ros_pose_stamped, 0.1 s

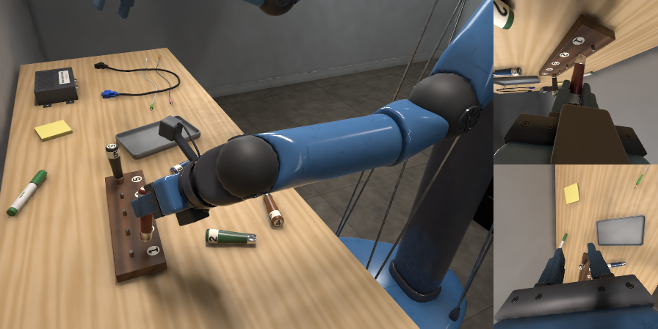R 736 -229 329, 46 -1 -89, -83 -36 -42, 43. L 723 161 106, 55 -58 -60, 82 51 27, 24. Camera 709 634 490, -25 -79 -56, -96 30 1
right_pose: {position: {x: 0.7359, y: -0.2289, z: 0.3286}, orientation: {x: -0.802, y: 0.550, z: -0.197, w: 0.128}}
right_gripper: {position: 0.0426}
left_pose: {position: {x: 0.7233, y: 0.1608, z: 0.1057}, orientation: {x: 0.487, y: 0.751, z: -0.101, w: 0.435}}
left_gripper: {position: 0.0236}

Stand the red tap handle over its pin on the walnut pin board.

right_pose: {position: {x: 0.7357, y: -0.2290, z: 0.3288}, orientation: {x: -0.802, y: 0.550, z: -0.197, w: 0.128}}
left_pose: {position: {x: 0.7442, y: 0.1752, z: 0.1096}, orientation: {x: 0.386, y: 0.791, z: -0.144, w: 0.453}}
left_gripper: {position: 0.0000}
